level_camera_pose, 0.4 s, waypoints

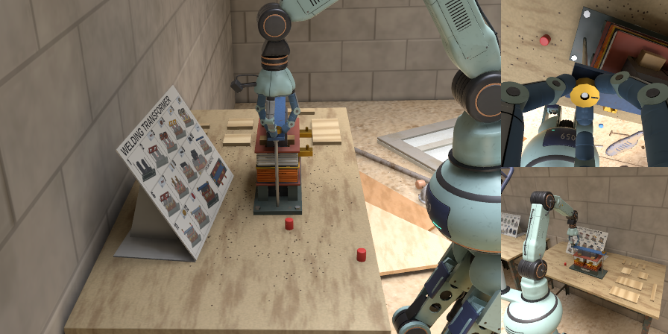R 36 582 1429, -1 100 0, 28 0 96, 22, tips 0 -18 145, 16 11 146, -17 10 145. Base. Camera 802, -2 43 90, 100 4 0
R509646607499600500528500596022t500500500i500500500m500500500 B500500500

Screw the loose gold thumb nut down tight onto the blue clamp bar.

R509645607500600500591500540007t500507497i489492494m512492494
